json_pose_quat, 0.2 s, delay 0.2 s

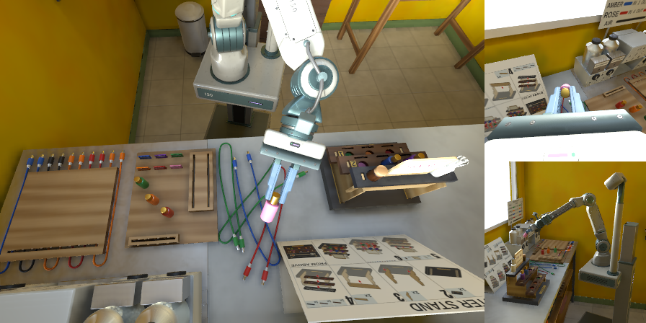R 618 240 318, 84 -9 -54, -6 -99 9, 17. Base. Camera 740 193 740, -39 -8 -92, -21 98 1
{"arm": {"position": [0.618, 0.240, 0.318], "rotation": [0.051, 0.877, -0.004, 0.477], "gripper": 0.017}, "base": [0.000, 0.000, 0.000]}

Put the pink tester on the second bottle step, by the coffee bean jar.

{"arm": {"position": [0.537, 0.295, 0.282], "rotation": [0.057, 0.936, 0.033, 0.347], "gripper": 0.000}}
